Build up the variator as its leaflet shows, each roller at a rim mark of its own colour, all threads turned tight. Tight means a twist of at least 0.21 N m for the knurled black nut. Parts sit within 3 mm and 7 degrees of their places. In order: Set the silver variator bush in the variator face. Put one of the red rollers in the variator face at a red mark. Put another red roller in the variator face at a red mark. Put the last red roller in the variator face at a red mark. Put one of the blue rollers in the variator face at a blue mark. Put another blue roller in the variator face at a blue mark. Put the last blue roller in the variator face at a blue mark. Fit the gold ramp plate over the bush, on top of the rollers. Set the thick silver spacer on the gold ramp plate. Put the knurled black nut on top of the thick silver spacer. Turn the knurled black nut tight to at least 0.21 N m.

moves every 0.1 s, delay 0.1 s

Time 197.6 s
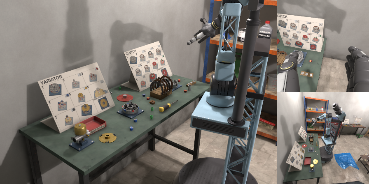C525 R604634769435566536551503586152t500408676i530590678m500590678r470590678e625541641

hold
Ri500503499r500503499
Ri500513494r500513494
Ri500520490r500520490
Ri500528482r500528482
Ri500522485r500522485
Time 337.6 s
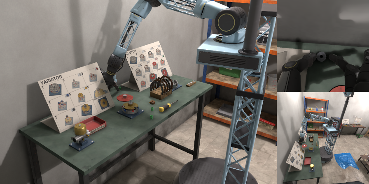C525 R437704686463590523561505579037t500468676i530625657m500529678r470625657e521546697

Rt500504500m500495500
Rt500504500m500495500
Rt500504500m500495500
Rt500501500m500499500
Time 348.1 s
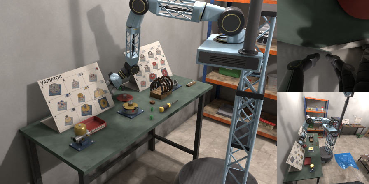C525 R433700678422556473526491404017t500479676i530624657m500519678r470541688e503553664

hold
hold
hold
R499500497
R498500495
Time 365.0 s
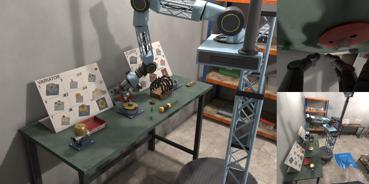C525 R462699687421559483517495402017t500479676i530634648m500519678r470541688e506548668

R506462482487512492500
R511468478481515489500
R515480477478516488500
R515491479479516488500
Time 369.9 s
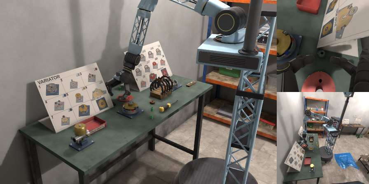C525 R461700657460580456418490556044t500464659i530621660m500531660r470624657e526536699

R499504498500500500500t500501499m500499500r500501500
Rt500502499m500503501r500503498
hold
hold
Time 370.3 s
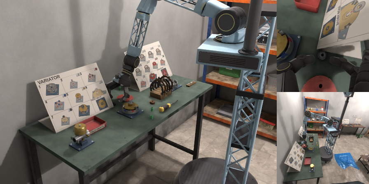C525 R460702656460580456418490556041t500465658i530624658m500530660r470625657e525538699

hold
R499500500
R499502499499500501500
R498503497
R498504497499501501500
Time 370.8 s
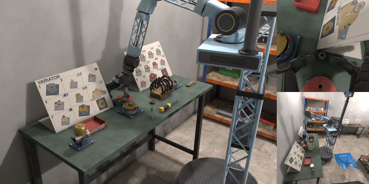C525 R460703655459580456418489556041t500466658i530625657m500531660r470625657e525539699

R497504496499501501500
R498505497498500501500
R497504497498500501500
R497504497
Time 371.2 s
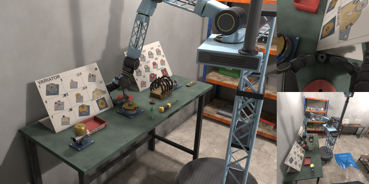C525 R458704654458578454419489557041t500466658i530625657m500531660r470625657e525542700

R497504496499500502500
R498504497
R499504498
R499503498
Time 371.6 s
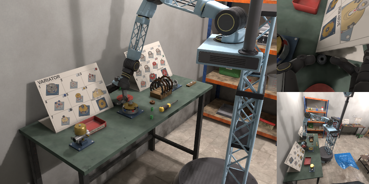C525 R457706653457577453419489557041t500466658i530625657m500531660r470625657e525544701

R498504497
R498503499
R499503500
R500502500
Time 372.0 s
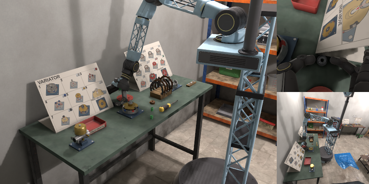C525 R457707652457577453419489557041t500466658i530625657m500531660r470625657e524546701

hold
R500501500
R501502500
R501503500
R500500500t500499500
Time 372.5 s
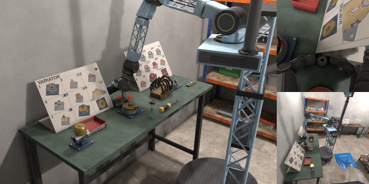C525 R457708652456577453419489557041t500467658i530625657m500531660r470625657e524547701

hold
hold
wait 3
Rt500504500m500497500
Rt500506500m500495500
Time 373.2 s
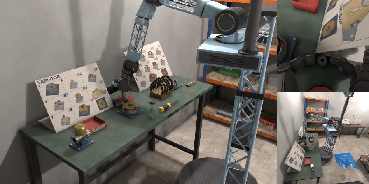C525 R457708652457577453419489557041t500466657i530625657m500531660r470625657e524547701

hold
Rm500495500
Rt500503500m500495500
Rm500495500
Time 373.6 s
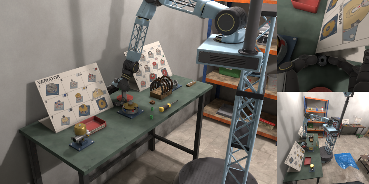C525 R457708652456577454419489557031t500472658i530625657m500525660r470625657e524547701

Rt500503500m500495500
Rt500503500m500495500
Rt500500499i500499501m500498499r500499501
Rt500501499i500494505m500497498r500495504
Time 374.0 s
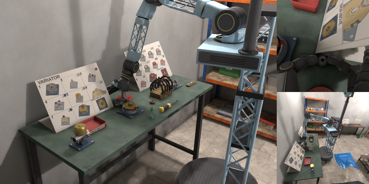C525 R457708652456577454419489557025t500473658i530625657m500522661r470625657e524547701

Rt500503499i500493506m500495498r500493506
Ri500493506r500493506
Ri500492506r500492506
Rt500503499i500492506m500495498r500492506
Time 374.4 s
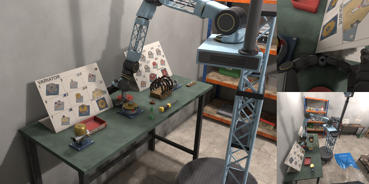C525 R457708652456577454419488557024t500473658i530618663m500521660r470619662e524547701

Ri500492506r500492506
Rt500504498i500492505m500494497r500492506
R501500499i500493505m500493497
R501499499t500505498r500492506
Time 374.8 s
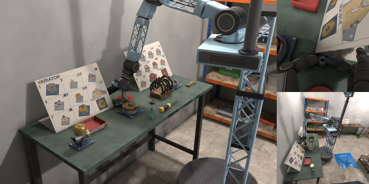C525 R457708652456577454419488557024t500474658i530608670m500521660r470616664e525547701

R501498499i500495503
R501497499i500499500r500493505
R501497500
R501496501i500499500
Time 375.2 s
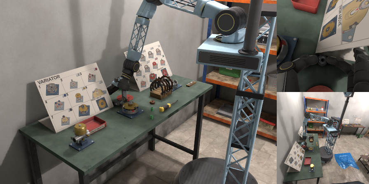C525 R457707652456577454419488557024t500474658i530603673m500521660r470612668e525546701

R501496501i500496502
R502496501
R502498501i500495502
R501498502
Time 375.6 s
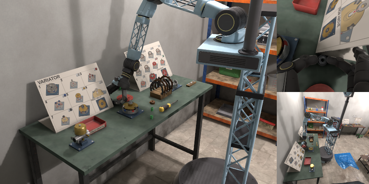C525 R457705653456577454419488557024t500474658i530601674m500521660r470608670e525544701

Rt500503499i500497501m500494497
Rt500502499i500502499m500496498r500502499
Ri500507497r500504497
Ri500508496m500495498r500505496
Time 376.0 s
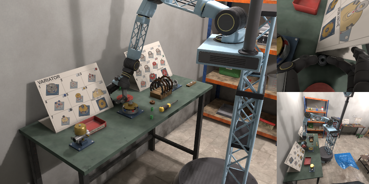C525 R457705653456577454419489557024t500474658i530598675m500521660r470610669e525544701

Rt500503499i500505497
R502497501i500499500m500493497r500503498
R505493503500501500500t500504499i500496502r500501499
R509486506i500493503m500492496
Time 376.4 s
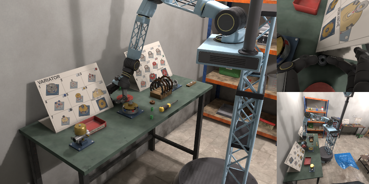C525 R458704653456577454419489557024t500474658i530603672m500521660r470609669e525543701

R514479508500503501500i500494503r500499501
R518474508500504503500t500504498i500495502r500496503
R522472505500506504500i500497502r500494503
R523471501501507505500r500498501e508468493
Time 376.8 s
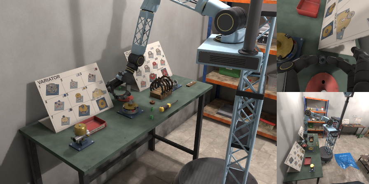C525 R464696656452576456422486561024t500474658i530597675m500521660r470608670e531536705

R522471495504506507500e495463473
R520472490508504508500i500499500r500497502e487464461
R515474484512499509500e482467452
R510476478515493509500
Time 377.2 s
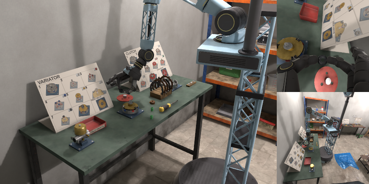C525 R472684654442574465429474565024t500474658i530595676m500521660r470605672e530522697

R503481472518487509500r500499500
R498485469519483508500
R495490467520482508500
R494493468519481507500r500497501
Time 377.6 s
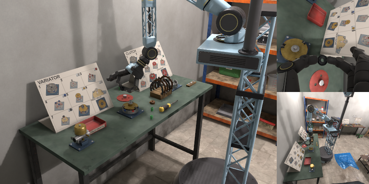C525 R473677644438574472423452542024t500474658i530595676m500521660r470602673e522512675

R494496467519481507500
R493498467519481507500r500495502
R494501466519481508500r500495502
R494503466519482508500
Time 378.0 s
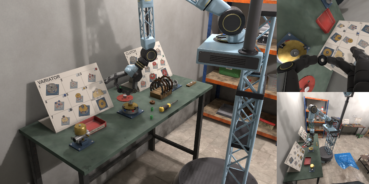C525 R471675631438574475422437506024t500474658i530595676m500521660r470598675e516509651

R495505467519482507500
R495506468519482507500e493509432
R496508468520482507500e496512431
R497509467520482508500e498515432
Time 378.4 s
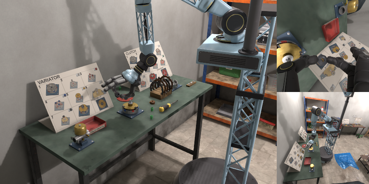C525 R468678617436574478433433469024t500474658i530595676m500521660r470595676e511511626

R498510468520482508500e501517434
R498511470520482507500e504518434
R499514470520483506500e507521434
R500514470520483506500e511523433
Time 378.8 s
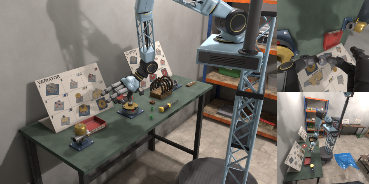C525 R467682605434573481452440436024t500474658i530595676m500521660r470595676e511517600

R502516471520483506500
R501517471520482507500
R501520473520483506500
R502523475520484505500
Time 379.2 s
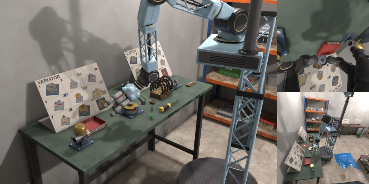C525 R467689593432572484476458412024t500474658i530595676m500521660r470595676e516527574

R502524479517487504500
R503525484513491504500
R501522492508495503500
R501518496504497501500
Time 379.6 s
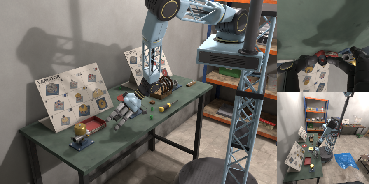C525 R468699585430571488493478403024t500474658i530595676m500521660r470595676e523540554

R500509499
Rt500503499m500494497
R501500500t500502500i500505498m500496498r500505498
Ri500509496r500509496
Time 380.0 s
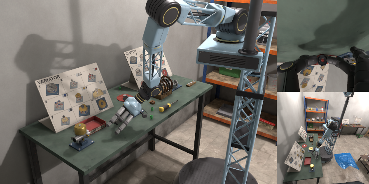C525 R468702585430571489495480402024t500474658i530595676m500521660r470595676e524546550

Ri500510495r500510495
R500500501t500502499i500508495r500508495
R500502501500501499500i500506497r500506496
R500504500499501498500
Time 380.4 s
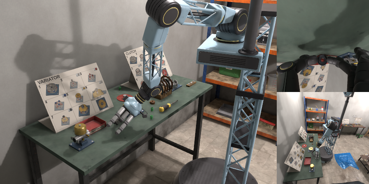C525 R468702585431571489495480402024t500474658i530605671m500521660r470605671e524546551

R500505500499501498500
R500506500499501498500i500501499r500502499
R501506500499501497500m500495498
R500505500i500499500m500495497r500500501
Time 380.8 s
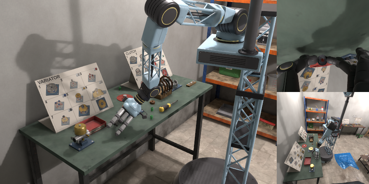C525 R468705585432573489493479403024t500474658i530608669m500521660r470609669e523547552

R500505501499501498500t500503499i500497502m500494497r500496502
R500505501499501498500i500494503m500493496r500494504
R500504500t500504498i500492504
R500502500i500492504m500492496r500493504
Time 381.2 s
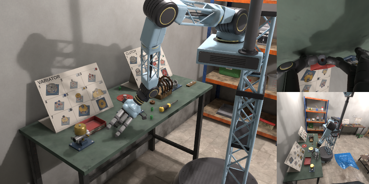C525 R468707585434575489491478403024t500474658i530605671m500521660r470605671e521547554

R501502500i500493504
R501502501i500495503
R500503501i500496502r500496502
R500499501
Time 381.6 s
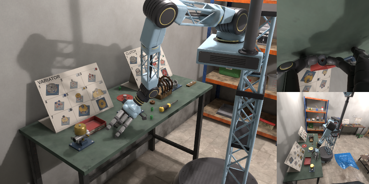C525 R468707585434575489491477403024t500474658i530597675m500521660r470599674e521548554

R500499500
hold
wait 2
Rr500498500
R500500501t500502499m500496498r500499500
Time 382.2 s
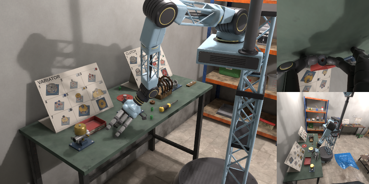C525 R468707585435575489491477403024t500474658i530596676m500521660r470596676e521547554

Rt500500499i500501500m500499500r500501500
Rt500499500i500499500m500501500
Rt500499500i500499500
Rt500498500i500499500m500502499
Rm500502500
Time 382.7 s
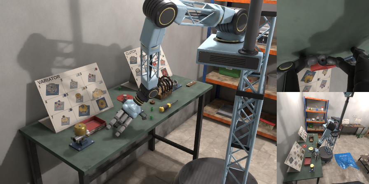C525 R468707585435575489491477403025t500473658i530596676m500522661r470597676e521547554

Rt500495500i500502500m500505500r500501499
Rt500492500i500516491m500509500r500513492
Rt500494500i500520488r500520487
Ri500517489r500520487
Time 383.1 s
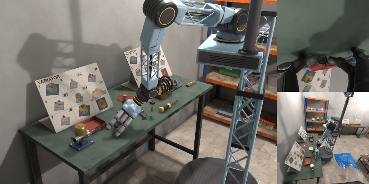C525 R468707585435575489491477403031t500471657i530598675m500525660r470598675e521547554

Rt500498502i500513491r500515489
Ri500509493r500509493
Rt500498501i500508494r500506495
R500501500
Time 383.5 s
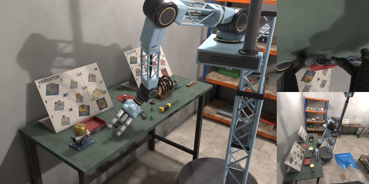C525 R468707585435575489491478403042t500467658i530620661m500532660r470621660e521547554

hold
R500500500
hold
R500499501t500499501
hold
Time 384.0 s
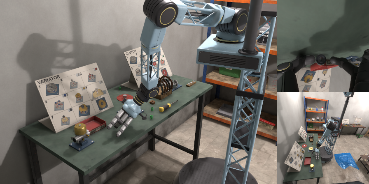C525 R468707585435575489491478403043t500466658i530625657m500532660r470624658e521547554

R500499500
Rt500501500
hold
hold
R496498501501499496500
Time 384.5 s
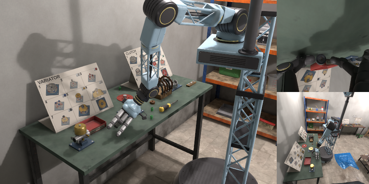C525 R468707585435575489491478403043t500466658i530625657m500532660r470624658e521547554

R493496502503498492500
R488495502504498490500
R486495500504498490500
R485495494504498490500
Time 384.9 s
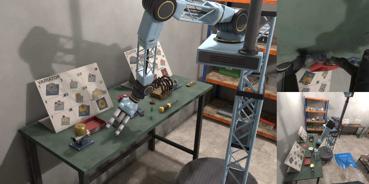C525 R465706586443581491491482402043t500466658i530625657m500532660r470624657e520542557

R486496490504497491500
R491498487504497492500
R496500486503497492500
R501500488503497493500
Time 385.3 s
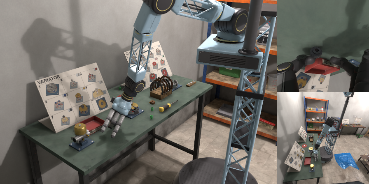C525 R461705582452587493493488401043t500466658i530625657m500532660r470624657e519535562

R504500492502497494500
R508500494502497496500
R508499497501497497500
R509499498501497496500
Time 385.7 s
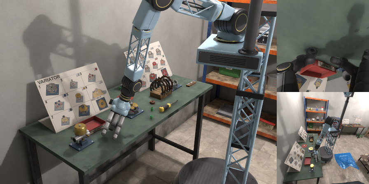C525 R462705578459591495497493400043t500466658i530625657m500532660r470624657e519532564

R508499499501497495500
R508497499501496493500
R509495501501495491500
R509494505502494488500
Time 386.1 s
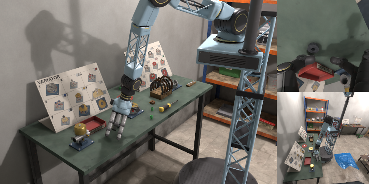C525 R466705577465594494501494400043t500466658i530625657m500532660r470624657e518529569

R509494509503494487500
R508496511503493487500
R508498511503493486500
R508500511503493486500
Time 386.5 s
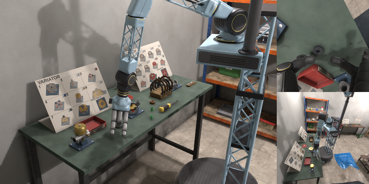C525 R470703581483599496510498401043t500466658i530625657m500532660r470624657e512523588

R507502510502494487500
R507503507501495489500
R504502504
R502501502500499498500
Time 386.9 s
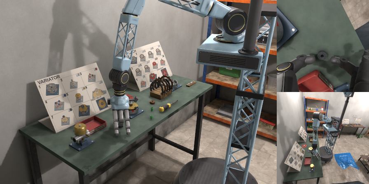C525 R473703584499600499518499402043t500466658i530625657m500532660r470624657e505526609

hold
hold
hold
R500502500
